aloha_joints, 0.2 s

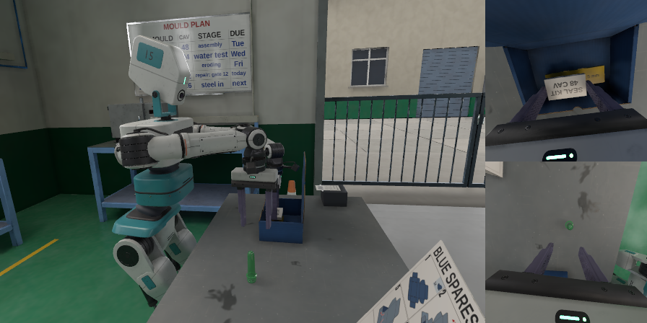R joints 109 56 -105 91 -79 90 -50, 492 -331 166, 0 1 -100, -100 9 0, 65. L joints 89 4 -97 65 -88 83 -120, 524 -5 62, 0 0 -100, 0 -100 0, 99. Torso joints 319. Base. Camera 610 -1092 544, -19 95 -23, 98 19 -4
[1.552, 0.077, -1.687, 1.132, -1.533, 1.456, -2.091, 0.77, 1.897, 0.970, -1.832, 1.593, -1.383, 1.573, -0.881, 0.51, 0.319, 0.000, 0.000, 0.000]

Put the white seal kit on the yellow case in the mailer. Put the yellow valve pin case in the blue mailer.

[1.524, 0.072, -1.705, 1.122, -1.555, 1.429, -2.091, 0.73, 1.904, 1.044, -1.830, 1.575, -1.406, 1.600, -0.951, 0.51, 0.319, 0.000, 0.000, 0.000]
